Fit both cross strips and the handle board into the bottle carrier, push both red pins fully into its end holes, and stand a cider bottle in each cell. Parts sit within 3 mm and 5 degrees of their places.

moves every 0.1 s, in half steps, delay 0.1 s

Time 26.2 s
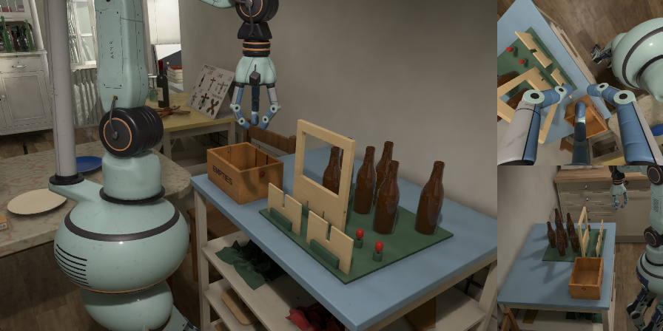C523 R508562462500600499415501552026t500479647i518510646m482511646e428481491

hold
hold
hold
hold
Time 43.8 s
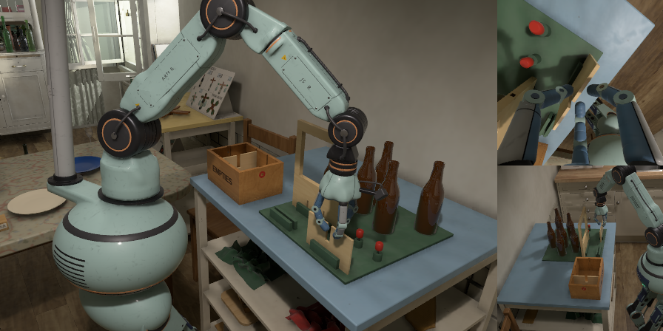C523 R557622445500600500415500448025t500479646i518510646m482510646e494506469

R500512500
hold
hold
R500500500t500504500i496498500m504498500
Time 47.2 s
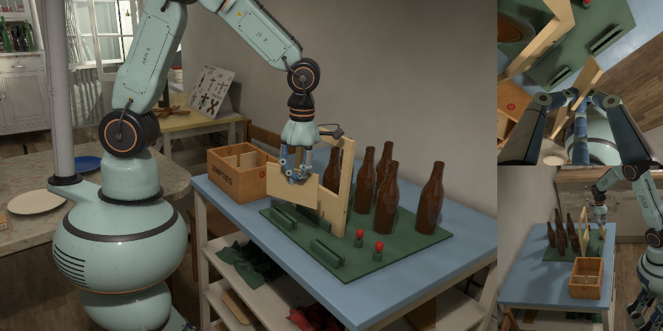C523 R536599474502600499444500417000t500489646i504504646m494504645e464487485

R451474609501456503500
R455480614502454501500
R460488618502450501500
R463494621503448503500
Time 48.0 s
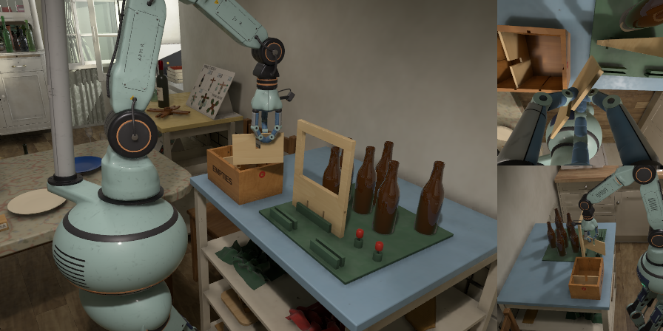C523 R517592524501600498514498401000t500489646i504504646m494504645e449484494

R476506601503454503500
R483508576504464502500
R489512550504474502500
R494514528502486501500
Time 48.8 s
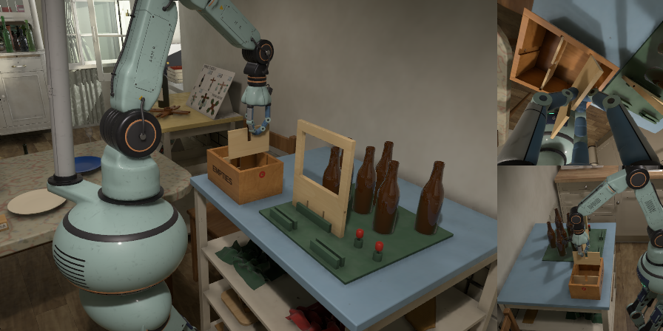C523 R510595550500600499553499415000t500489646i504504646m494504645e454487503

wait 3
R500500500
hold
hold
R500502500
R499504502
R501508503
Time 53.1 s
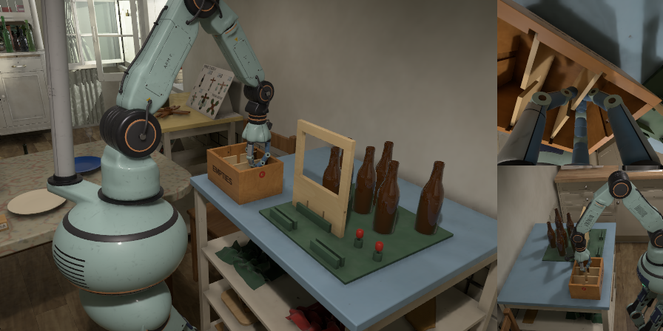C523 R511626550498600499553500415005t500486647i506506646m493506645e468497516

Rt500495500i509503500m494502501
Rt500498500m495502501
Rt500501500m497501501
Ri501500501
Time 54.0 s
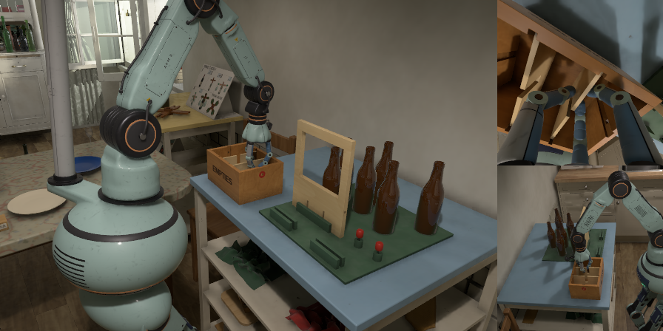C523 R511626550498600499553500415017t500483646i515508647m486508646e469497516

R500464500
R502446496500498500500t500494500i505503499m495503500
R506432487503490499500t500490500i508505499m491505500
R513420477507480499500i507504500
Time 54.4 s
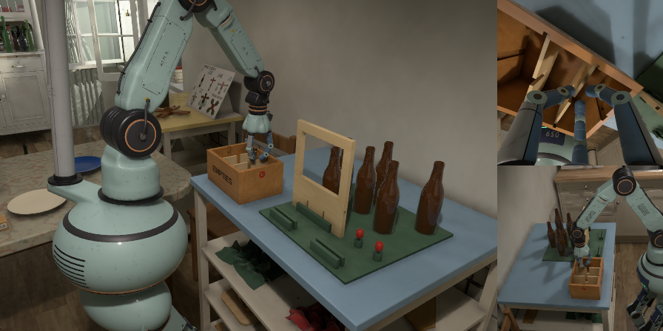C523 R511616550499600500555501416023t500480646i517510646m484510646e465494512

R522408462511470500500
R530402448512460499500
R537398442510454498500
R542400440510450498500
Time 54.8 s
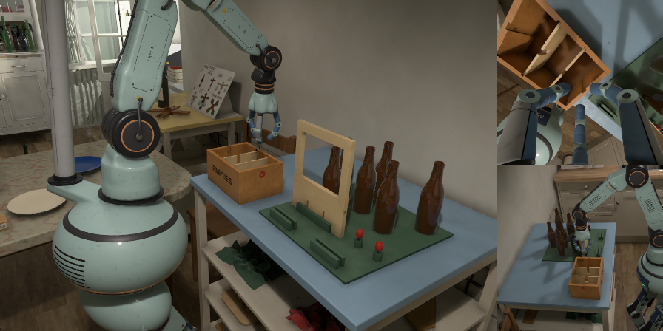C523 R517595540499600508574506433036t500473646i522513647m477513646e455486500

R547406435507446494500
R554414430503444493500
R564426421501440494500
R572444418496438494500
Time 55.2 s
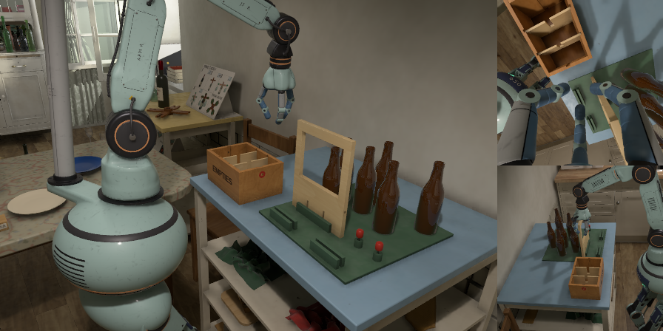C523 R527575525499599512595504469037t500473646i522513647m477513646e450484493

R581462413493434492500
R585476413490430493500
R586492420489432495500
R583504428489434495500
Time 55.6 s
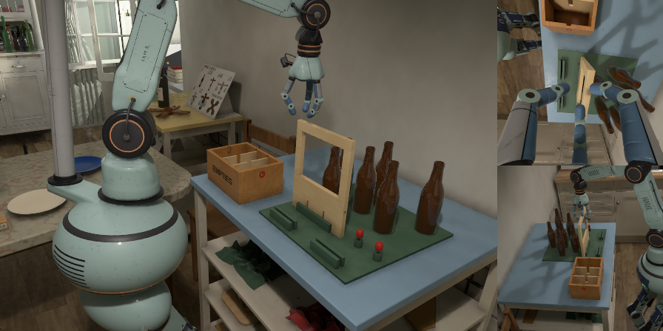C523 R545566507499600507598499520037t500473646i522513647m477513646e459486491

R564516445489450495500
R542522466493468497500
R520516485495484498500
R506510496
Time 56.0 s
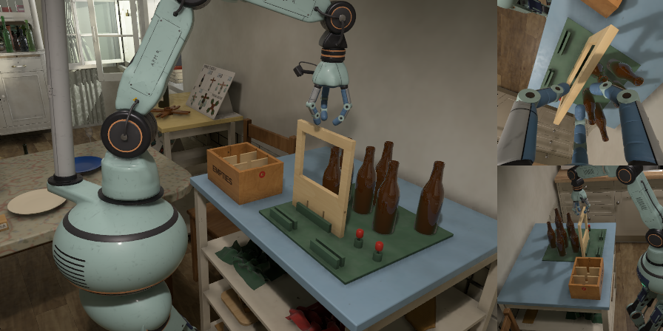C523 R557569496500600501586500551037t500473646i522513647m477513646e471491490

hold
R500502500500500500500
hold
hold
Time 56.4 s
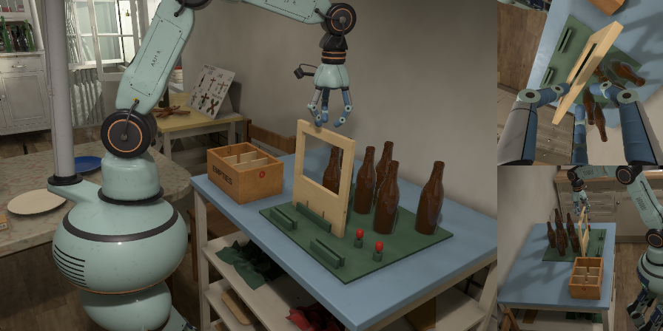C523 R557570496500600500586500552037t500473646i522513647m477513646e472491490

R499506502
R497512501
R497520501
R497526501
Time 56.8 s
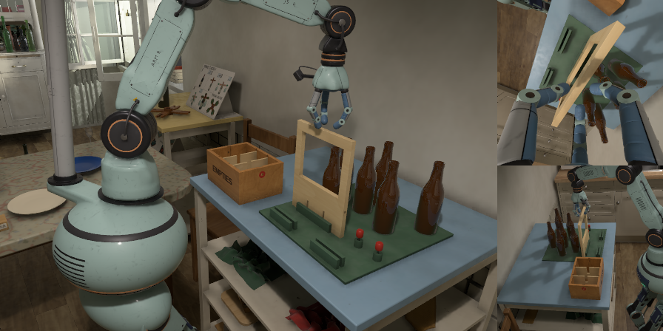C523 R557572496500600500586500552037t500473646i522513647m477513646e472491490

R500530500
R500528500
R500520500
R498512499
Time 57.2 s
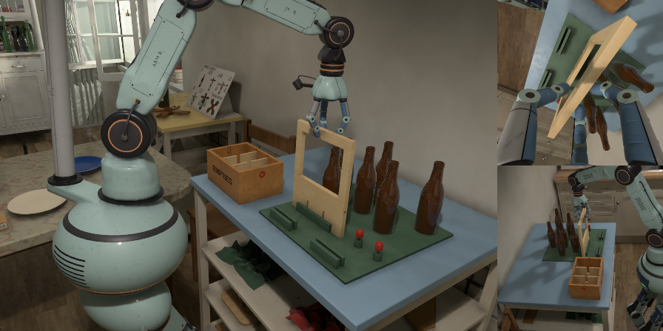C523 R556578496500600500586500552037t500473646i522513647m477513646e473492490

R500506500
R500502500
hold
Rt500506500i495497500m505497500
Rt500512500i490494500m510494500
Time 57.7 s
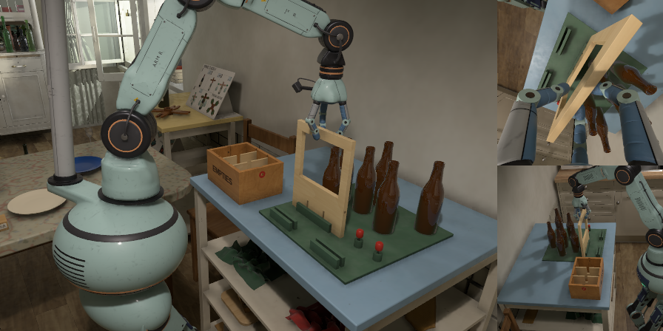C523 R556579496500600500586500552037t500473646i522513647m477513646e473492491

Rt500512500i490494500m510494500
Rt500504499i494497498m505497498
Rt500512493i484490489m515491490
Rt500522486i473483479m526484480
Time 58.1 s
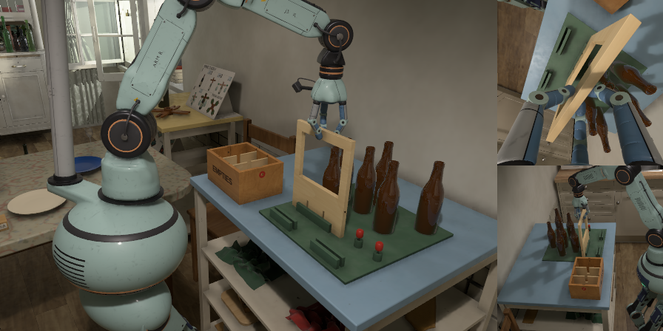C523 R556579496500600500586500552019t500482647i514509647m485509647e473492490

Rt500528482i473481476m528482477
Rt500529480i480482481m520483482
Rt500531480i479480481m520481482
Rt500529482i475481477m524482478
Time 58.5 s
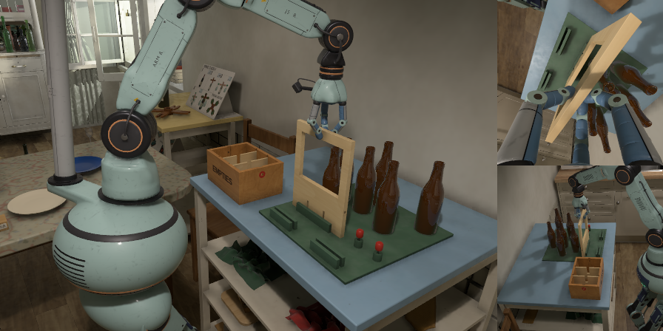C523 R556579496500600500586500552007t500484646i505507642m494507641e474492491

hold
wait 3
R500496500
hold
hold
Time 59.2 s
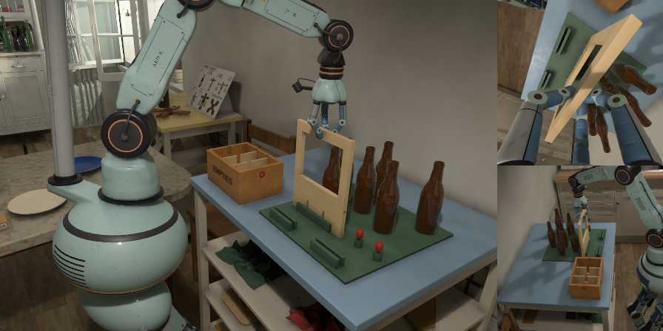C523 R556579496500600500586500552007t500484646i505507642m494507642e473492491

hold
R500496500
R500492500
R500484500
R497478501
R494468504
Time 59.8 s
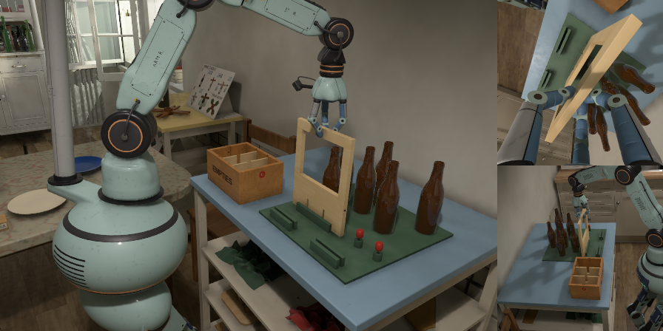C523 R556577496500600500586500552007t500484646i505507642m494507642e473491490

R490458507
R483448514500502500500
R477440522
R466432533499502502500
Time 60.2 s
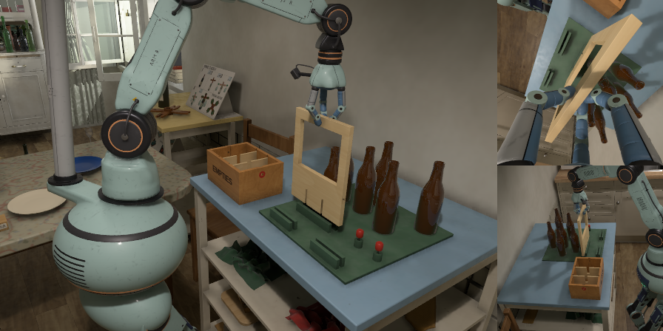C523 R554569498501600500586500551007t500484646i505507642m494507642e469490491

R455430541499504502500
R446432552
R436436563500502500500
R428446573
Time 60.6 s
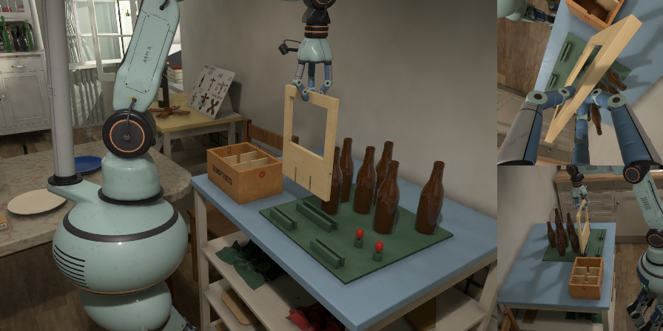C523 R545554507500600500587500549007t500484646i505507642m494507642e459486492

R424454580499500502500
R421464587
R422476590
R421488592501498503500
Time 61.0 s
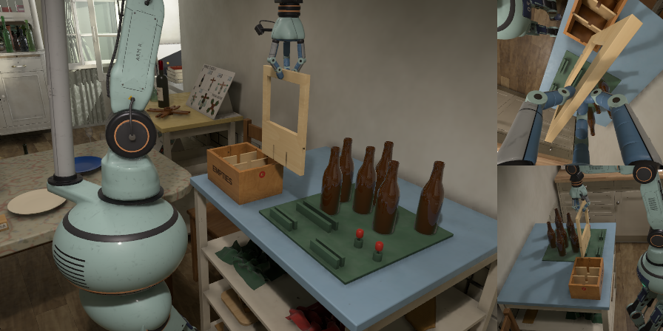C523 R528544524501600499587500549007t500484646i505507642m494507642e447483492

R425498589502496501500
R433504580502496501500
R442508570501496503500
R451512559
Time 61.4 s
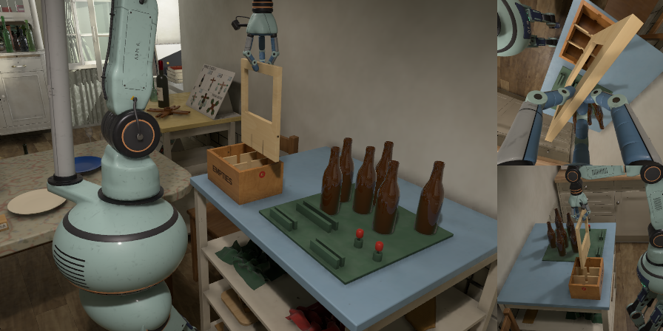C523 R512543543501600499586500551007t500484646i505507642m494507642e442482492

R461514548502498501500
R471514535502496501500
R480514524
R491512511
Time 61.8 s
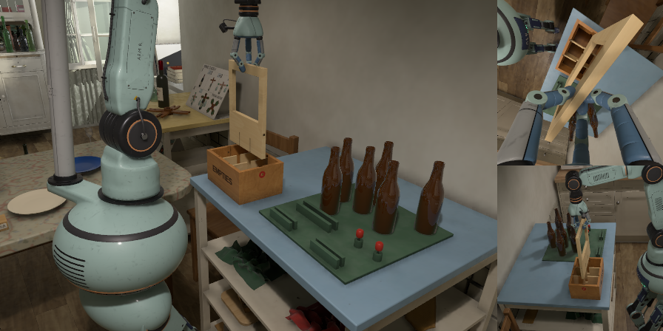C523 R502546554501600499585500553007t500484646i505507642m494507642e441482493

R496510505502500501500
R499506502
R500504500
hold
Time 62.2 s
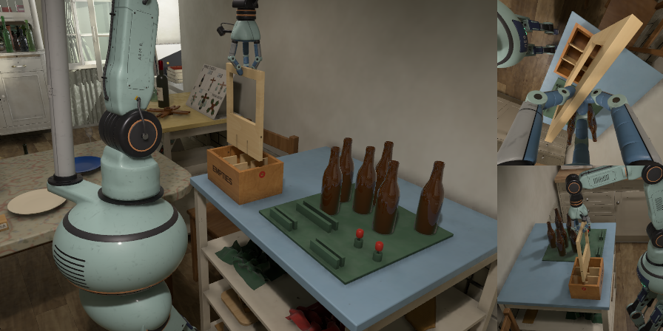C523 R501548556500600500585500553007t500484646i505507642m494507642e441482493

R500502500
hold
hold
hold
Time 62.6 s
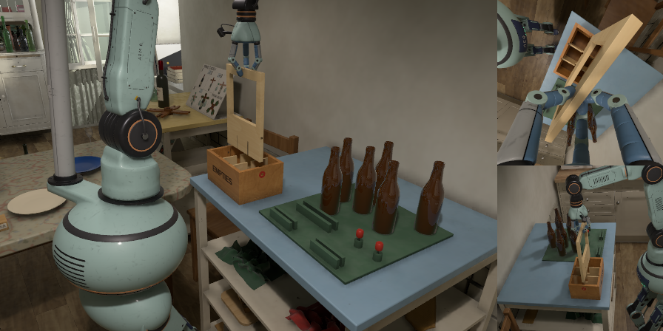C523 R501549556500600500585500553007t500484646i505507642m494507642e441482493

hold
hold
hold
hold
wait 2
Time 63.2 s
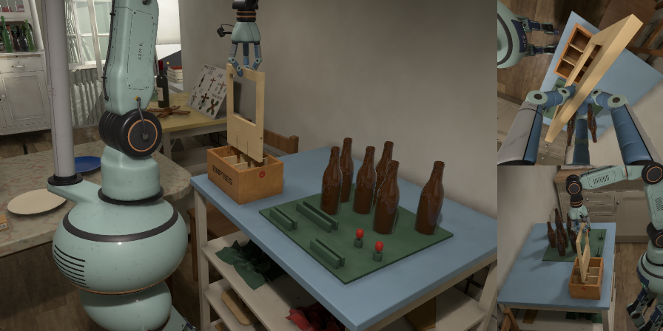C523 R501549556500600500585500553007t500484646i505507642m494507642e441482493

R500500500
hold
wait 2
R501500498
hold
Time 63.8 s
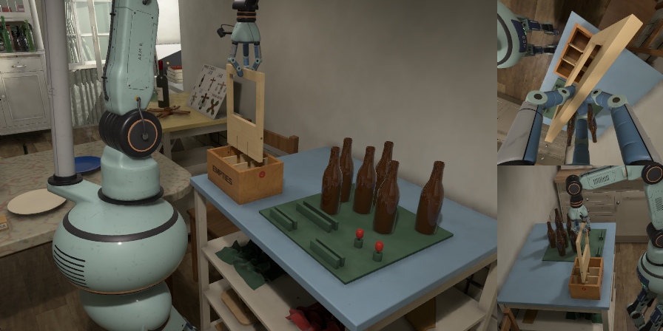C523 R501549556500600500585500553007t500484646i505507642m494507642e442482493

R500500500
R499502502
R500504500
R500504500500498500500
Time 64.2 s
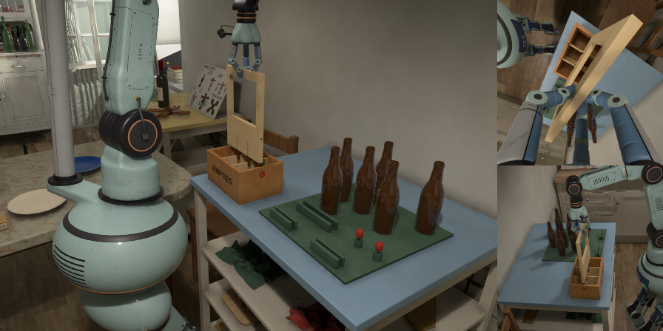C523 R501550556500600500585500553007t500484646i505507642m494507642e442482493

R502504501
R502504501
hold
R500500500
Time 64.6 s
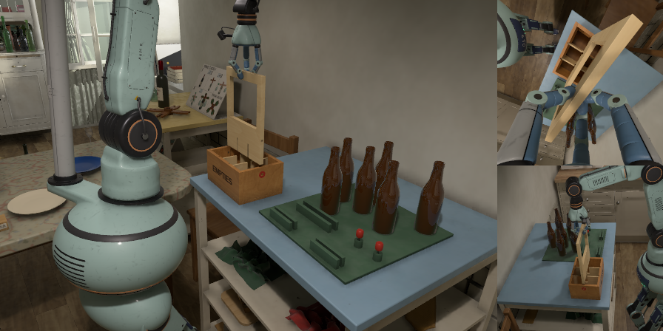C523 R502551556500600500584500554007t500484646i505507642m494507642e442482494

hold
hold
hold
R500500500
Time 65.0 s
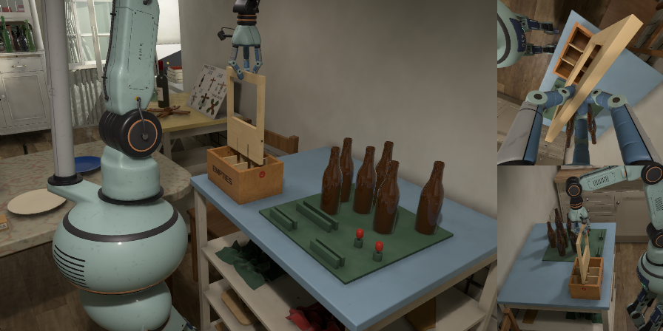C523 R502551556500600500584500554007t500484646i505507642m494507642e442482494

R500502500501500503500
R500506500
R500508500
R499510502
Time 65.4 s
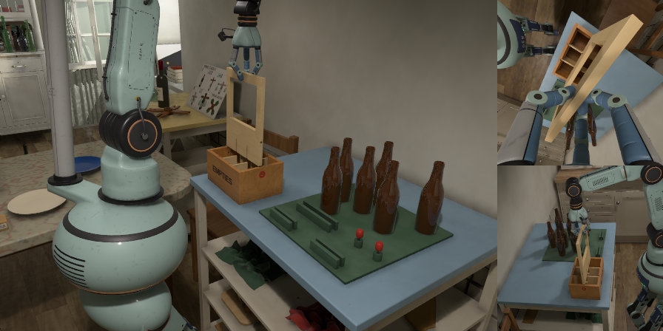C523 R502553556499600500584501554007t500484646i505507642m494507642e442482494

R499510502
R500508500
R500504500
hold
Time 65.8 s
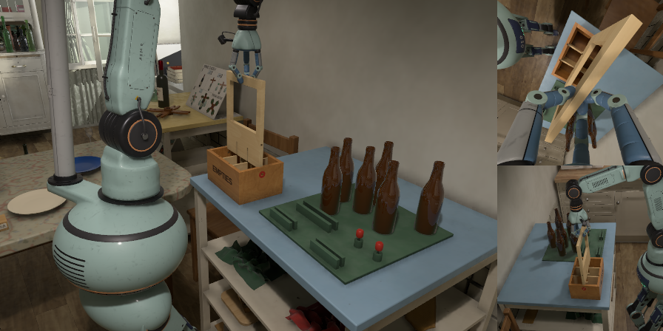C523 R502555556499600500584501554007t500484646i505507642m494507642e442483494

hold
R499504497
R499514497
R500528500
R500538500
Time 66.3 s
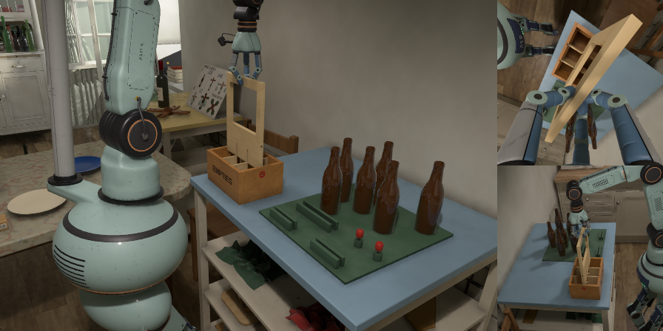C523 R501557556499600500584501554007t500484646i505507642m494507642e442483494

R500538500
R500536500
R498528499
R499518497
